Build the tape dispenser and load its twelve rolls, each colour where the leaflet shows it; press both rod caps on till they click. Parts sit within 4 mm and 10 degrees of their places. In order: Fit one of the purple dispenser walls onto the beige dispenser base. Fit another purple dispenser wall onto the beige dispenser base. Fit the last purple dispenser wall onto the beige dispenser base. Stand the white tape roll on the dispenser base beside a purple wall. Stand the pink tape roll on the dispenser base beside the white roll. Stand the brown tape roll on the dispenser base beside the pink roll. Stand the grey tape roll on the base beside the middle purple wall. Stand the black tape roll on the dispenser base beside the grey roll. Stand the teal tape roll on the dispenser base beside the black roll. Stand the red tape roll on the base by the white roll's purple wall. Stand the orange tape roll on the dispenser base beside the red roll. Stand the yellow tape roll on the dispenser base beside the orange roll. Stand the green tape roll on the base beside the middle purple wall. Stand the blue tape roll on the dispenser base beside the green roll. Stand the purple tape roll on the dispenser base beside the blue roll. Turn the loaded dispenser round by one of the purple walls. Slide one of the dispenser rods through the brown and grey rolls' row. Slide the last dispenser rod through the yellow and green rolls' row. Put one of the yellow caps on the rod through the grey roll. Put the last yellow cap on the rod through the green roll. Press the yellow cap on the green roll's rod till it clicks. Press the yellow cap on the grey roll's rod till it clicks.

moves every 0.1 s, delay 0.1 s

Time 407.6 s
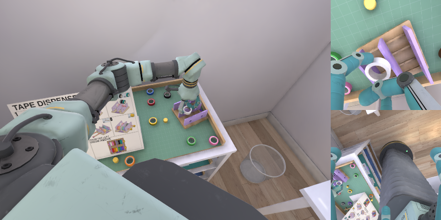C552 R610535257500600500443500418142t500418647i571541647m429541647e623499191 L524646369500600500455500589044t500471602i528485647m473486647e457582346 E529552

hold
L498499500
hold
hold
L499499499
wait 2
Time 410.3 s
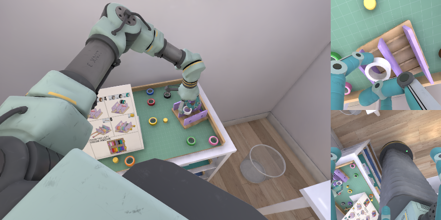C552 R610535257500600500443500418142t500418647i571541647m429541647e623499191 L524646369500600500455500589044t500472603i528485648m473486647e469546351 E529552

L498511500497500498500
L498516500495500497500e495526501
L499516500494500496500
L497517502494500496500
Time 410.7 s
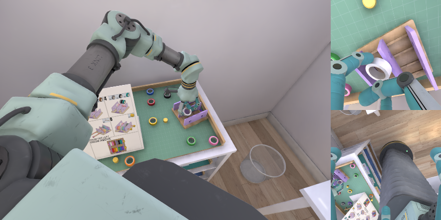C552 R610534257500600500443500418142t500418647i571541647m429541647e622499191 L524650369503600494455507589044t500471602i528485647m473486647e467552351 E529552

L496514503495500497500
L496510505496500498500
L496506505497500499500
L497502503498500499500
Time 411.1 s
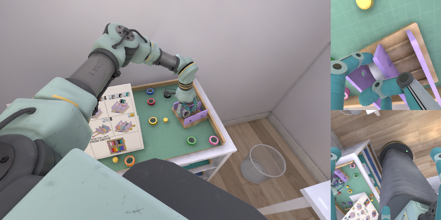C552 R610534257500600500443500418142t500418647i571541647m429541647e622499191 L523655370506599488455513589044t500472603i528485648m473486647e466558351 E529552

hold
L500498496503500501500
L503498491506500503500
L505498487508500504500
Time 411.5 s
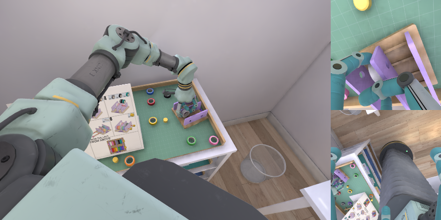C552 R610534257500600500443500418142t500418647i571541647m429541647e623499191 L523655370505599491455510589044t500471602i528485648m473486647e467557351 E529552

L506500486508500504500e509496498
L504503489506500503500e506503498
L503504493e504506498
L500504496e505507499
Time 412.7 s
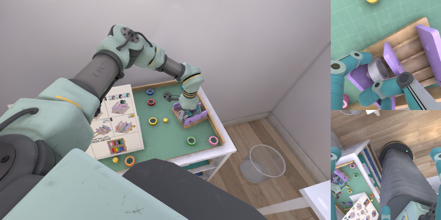C552 R610535257500600500443500418142t500418647i571541647m429541647e623500191 L526658366501600499455501589048t500472602i530484648m470484647e469558350 E529552

Lt500500501m497498500
Li502498499m498498500
hold
hold
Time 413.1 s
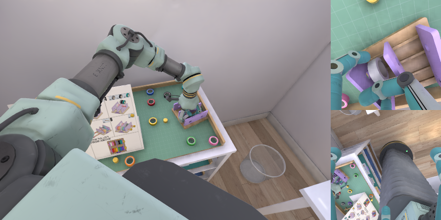C552 R610535257500600500443500418142t500418647i571541647m429541647e623500191 L526658366501600499455501589052t500472603i532482647m468482647e469558350 E529552

Lt500500499
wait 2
L499487499t500500501
L500474498500501500500t500500501
L505464495500507500500
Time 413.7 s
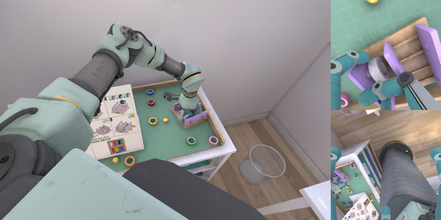C552 R610535257500600500443500418142t500418647i571541647m429541647e623500191 L526654366501600500455501589053t500471603i533481647m468482647e469555350 E529552

L510463489500514500500
L518468482500523500500t500500499
L525476476500529500500
L529487472500533500500
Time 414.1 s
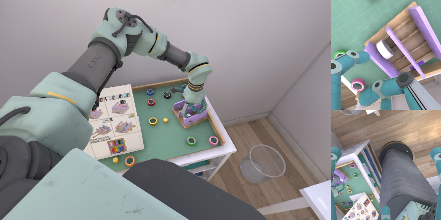C552 R610535257500600500443500418142t500418647i571541647m429541647e623500191 L532642360501600499480501598053t500471602i533481647m468482647e472547350 E529552

L530497472500534500500t500500501
L530507472500534500500t500500501
L530514472500534500500
L530517472500534500500
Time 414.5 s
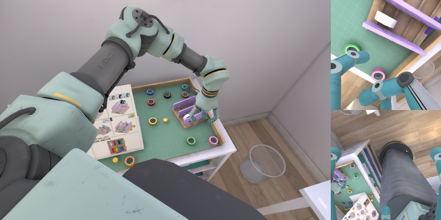C552 R610535257500600500443500418142t500418647i571541647m429541647e623500191 L544644350500600499524501597053t500471603i533481647m468482647e483548347 E529552

L530518472501534500500t500500499
L529519472501533500500
L527519474500531499500
L520520480500523499500t500500501
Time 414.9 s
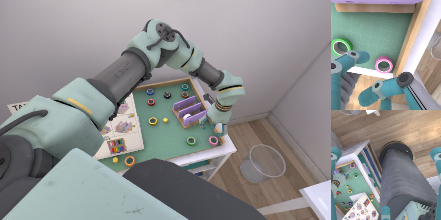C552 R610535257500600500443500418142t500418647i571541647m429541647e623500192 L555651340499600500562500578053t500471602i533481647m468482647e496554342 E529552

L512519488500514499500t500500501
L504513495500507500500
L500505498
Lt500500499
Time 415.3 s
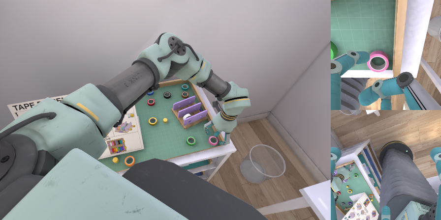C552 R609535257500600500443500418142t500418647i571541647m429541647e622500192 L558657337499600500572501569053t500471603i533481647m468482647e500558339 E529552

hold
hold
hold
Lt500500501
hold
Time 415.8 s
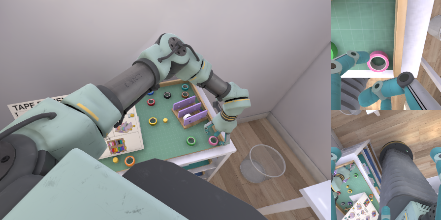C552 R610535257500600500443500418142t500418647i571541647m429541647e623500192 L558657337499600500572501569053t500471602i533481647m468482647e500558339 E529552

L498498501
Lt500500499
hold
L498499499
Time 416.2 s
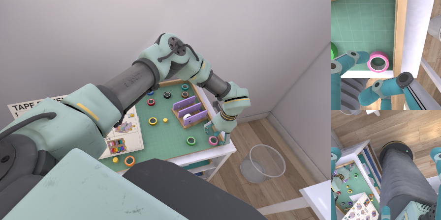C552 R610535257500600500443500418142t500418647i571541647m429541647e623500192 L558657337500600500572501569053t500471602i533481647m468482647e500558339 E529552

Lt500500501
hold
L498503499
L498509499501499499500
L498515499
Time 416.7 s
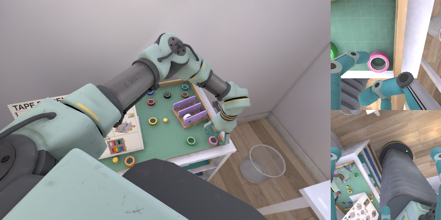C552 R610535257500600500443500418142t500418647i571541647m429541647e623500192 L558658337500600500572501569053t500471603i533481647m468482647e500559339 E529552

L499517499
L499514499
hold
hold
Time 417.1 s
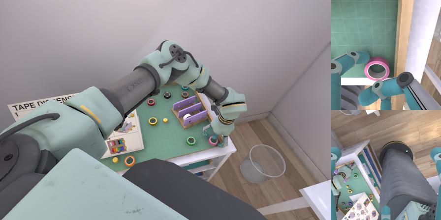C552 R610535257500600500443500418142t500418647i571541647m429541647e623500192 L558664337500600500571500570053t500471603i533481647m468482647e500564338 E529552

hold
Li492504500m508504500
hold
hold
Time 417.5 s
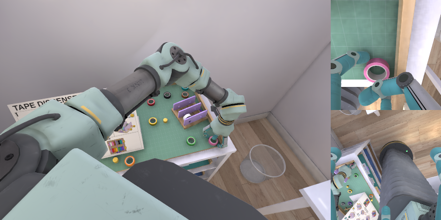C552 R610535257500600500443500418142t500418647i571541647m429541647e623500192 L558664337500600500571499570048t500471603i529483647m471484647e500564338 E529552

Li495503500m504502500
Li492503499m507503498
L498499499i490504498m509503497
Li488503497m511503496
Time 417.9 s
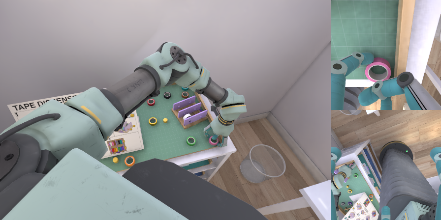C552 R610535257500600500443500418142t500418647i571541647m429541647e623500192 L558664337500600500571499570044t500471603i527486647m473486647e500564338 E529552

Li487502496m514502495
Li485501495m515501495
hold
hold
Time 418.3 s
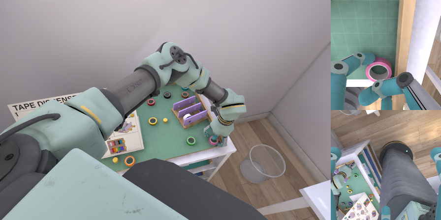C552 R610535257500600500443500418142t500418647i571541647m429541647e623500192 L558664337500600500571499570042t500471603i526487647m473487647e500564338 E529552

hold
L498486500500499500500i499499500m501500500
L495474502500496500500
L488470508500486500500m502500500
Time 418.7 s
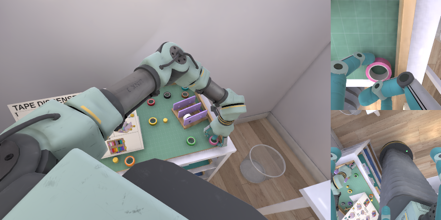C552 R610535257500600500443500418142t500418647i571541647m429541647e622500192 L558662337500600501571500571044t500471603i527486647m472486647e499560339 E529552

L478475513500475500500t500500499i498501499
L473481517500468500500
L471484518500465500500e473488513
L471486519499465500500e475488511
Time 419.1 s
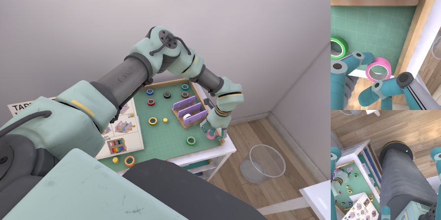C552 R609535257500600500443500418142t500418647i571541647m429541647e622500192 L551653342500600501545499589044t500471602i528487647m472486647e490554344 E529552

L471486518499465500500e473491511
L472485519500465500500e473490510
L471487518500465500500
L471485519500465500500
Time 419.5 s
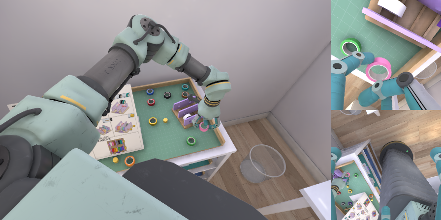C552 R610535257500600500443500418142t500418647i571541647m429541647e623499191 L540648349500600500501500600044t500471602i528487647m472486647e480549348 E529552

L472487518500466500500
L476495515500471500500
L482502511500479500500
L489504505500488500500
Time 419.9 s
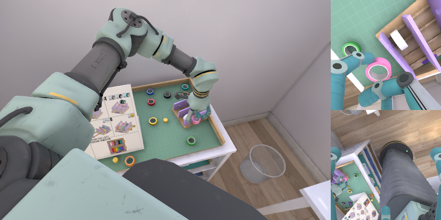C552 R610535257500600500443500418142t500418647i571541647m429541647e623500191 L531645356500600500461500592044t500471602i528487647m472486647e471549350 E529552

hold
hold
hold
hold
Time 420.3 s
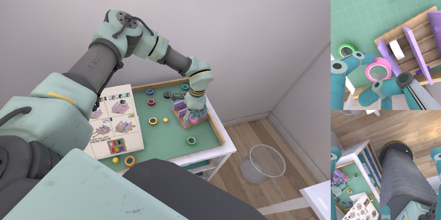C552 R610535257500600500443500418142t500418647i571541647m429541647e623500191 L530646357500600500455500589044t500471602i528487647m472486647e470549351 E529552

hold
L499505501498501499500
L499511502496501498500
L498516502494500497500
L498516501494500497500
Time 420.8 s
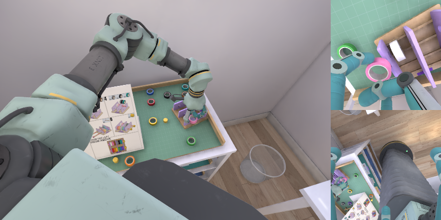C552 R610535257500600500443500418142t500418647i571541647m429541647e623500191 L530649357502600496455504589044t500471602i528487647m472486647e469553351 E529552

L498516502494500496500
L497514503495500497500
L496510505496500497500
L496506505
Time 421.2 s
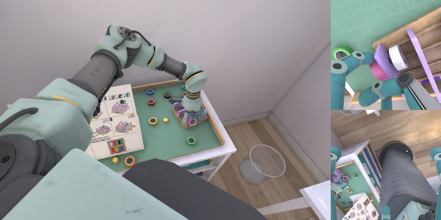C552 R610535257500600500443500418142t500418647i571541647m429541647e623500191 L529655358506599489456512589044t500471602i528487647m472486647e468559350 E529552

L496502504499500499500
L498500501
L501497495501500501500
L503493490503500502500
